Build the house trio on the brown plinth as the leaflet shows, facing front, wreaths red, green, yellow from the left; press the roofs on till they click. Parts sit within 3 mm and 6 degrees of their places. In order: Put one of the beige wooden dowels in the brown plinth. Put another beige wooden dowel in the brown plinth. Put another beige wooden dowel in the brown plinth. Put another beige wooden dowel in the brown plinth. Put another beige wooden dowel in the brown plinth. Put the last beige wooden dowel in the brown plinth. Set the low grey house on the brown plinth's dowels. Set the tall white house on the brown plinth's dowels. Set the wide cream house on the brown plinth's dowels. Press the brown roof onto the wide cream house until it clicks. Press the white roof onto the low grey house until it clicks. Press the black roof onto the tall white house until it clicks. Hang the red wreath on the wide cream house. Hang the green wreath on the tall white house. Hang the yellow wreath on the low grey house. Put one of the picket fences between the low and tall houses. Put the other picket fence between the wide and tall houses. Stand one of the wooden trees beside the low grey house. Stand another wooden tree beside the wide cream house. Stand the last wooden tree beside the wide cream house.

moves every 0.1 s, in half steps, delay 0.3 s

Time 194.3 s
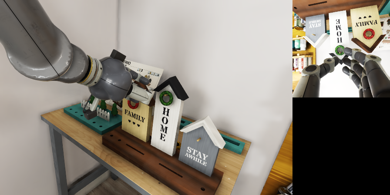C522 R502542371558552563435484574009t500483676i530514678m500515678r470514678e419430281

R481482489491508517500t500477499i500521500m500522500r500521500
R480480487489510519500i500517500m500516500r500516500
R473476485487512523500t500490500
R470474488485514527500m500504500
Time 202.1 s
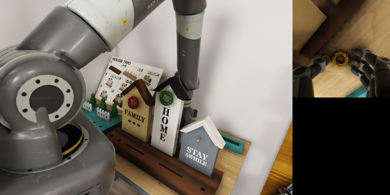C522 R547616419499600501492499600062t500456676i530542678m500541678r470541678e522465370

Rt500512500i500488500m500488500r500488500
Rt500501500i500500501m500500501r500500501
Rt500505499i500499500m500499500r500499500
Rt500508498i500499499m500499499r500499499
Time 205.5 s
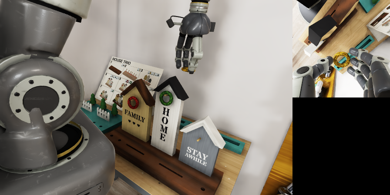C522 R547529419500600502492498600047t500466675i530529677m500536678r470529677e491434341

hold
hold
B497500500
B488500500
B476500500
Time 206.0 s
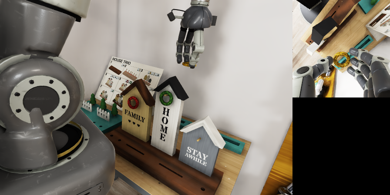C522 R547527419500600501492499600047t500466675i530529677m500536678r470529677e491434341

B463500500
B453500500
B445500500
B440500500
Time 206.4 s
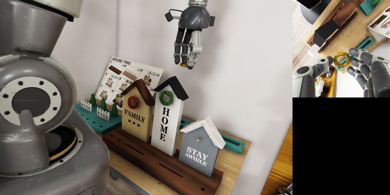C522 R542527415499600501492499600047t500466675i530529677m500536678r470529677e483434335

B438500500
B439500500
B443500501
B449500501
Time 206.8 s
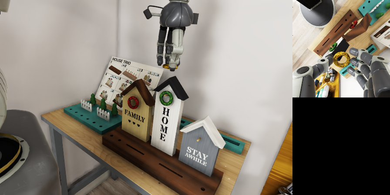C522 R522527399500600501492499600047t500466675i530529677m500536678r470529677e463434319

B458500500
B469500500
B481500500
hold
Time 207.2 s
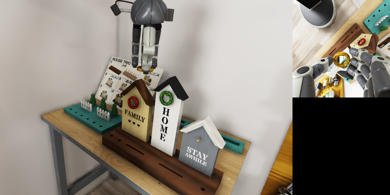C522 R503527384500600501492499600047t500466675i530529677m500536678r470529677e445434305

hold
hold
hold
hold
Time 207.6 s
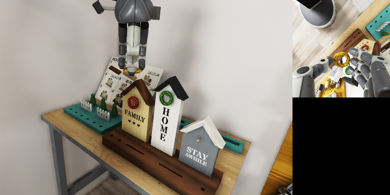C522 R498527380500600501492499600047t500466675i530529677m500536678r470529677e441434302

hold
hold
hold
R502502499500498497500
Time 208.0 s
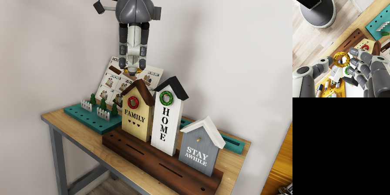C522 R498527380500600501492499600047t500466675i530529677m500536678r470529677e442434302

R508508497502496493500
R512514493504492489500
R520520490506490485500
R527530486510486480500
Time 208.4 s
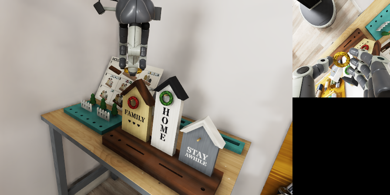C522 R498527380501600501491499600047t500466675i530529677m500536678r470529677e441434302

R535536483512482476500
R538538481513478475500
R538540481514478472500
R540540480514478472500
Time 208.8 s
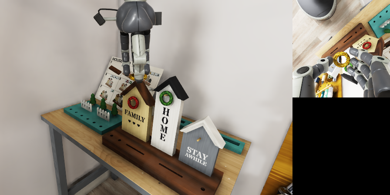C522 R504533378513599508482495598047t500466675i530529677m500536678r470529677e437432298

R538540481515478473500
R538538481515478473500
R539538482514478472500
R539538482514478472500
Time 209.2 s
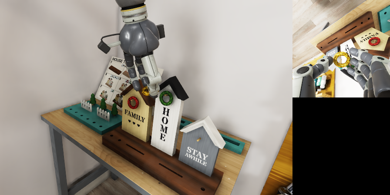C522 R513542374530593521464491593047t500466675i530529677m500536678r470529677e434431294

R538540484514480472500
R538540484514480472500
R536540485512480470500
R536540485512480470500
